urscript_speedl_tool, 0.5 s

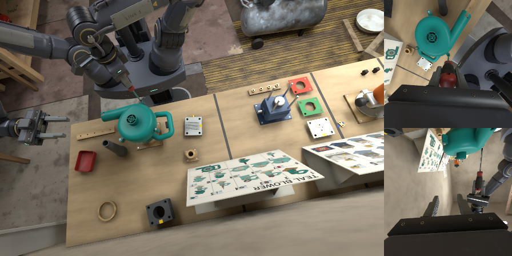R -489 552 222, 100 7 0, -1 1 100, 45. L -290 545 385, 0 100 0, -61 0 79, 32. Base. Camera 888, -10 93 34, 99 10 0

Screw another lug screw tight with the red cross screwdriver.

speedl(in_tool([0.000, -0.001, 0.000, 0.00, 0.00, 0.00]), a=5) # right
rq_move(150) # right
speedl(in_tool([-0.004, 0.002, -0.019, 0.00, 0.00, -1.32]), a=5) # left
rq_move(204) # left
set_base([0.000, 0.000, 0.000])
